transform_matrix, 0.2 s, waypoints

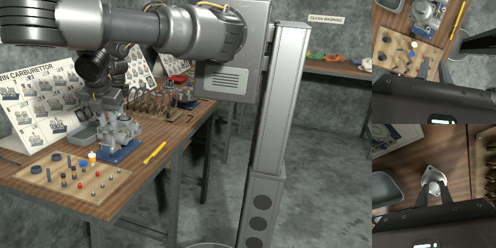R 545 -220 905, 0 0 -100, -24 -97 0, 27. L 379 204 1048, 0 -34 -94, -100 0 0, 24. Base. Camera -20 986 1428, 18 -90 -40, -97 -23 6
right matrix: 0.970 -0.243 -0.001 0.545 -0.243 -0.970 -0.001 -0.220 0.000 0.002 -1.000 0.905; gripper: 0.027
left matrix: 0.003 -1.000 0.001 0.379 -0.940 -0.003 -0.342 0.204 0.342 0.000 -0.940 1.048; gripper: 0.024
base: 0.000 0.000 0.000

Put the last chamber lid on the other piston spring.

right matrix: 0.885 -0.465 0.001 0.510 -0.465 -0.885 -0.002 -0.157 0.002 0.001 -1.000 0.975; gripper: 0.000
left matrix: -0.005 -1.000 -0.005 0.379 -0.942 0.006 -0.335 0.204 0.335 0.003 -0.942 1.049
base: 0.000 0.000 0.001
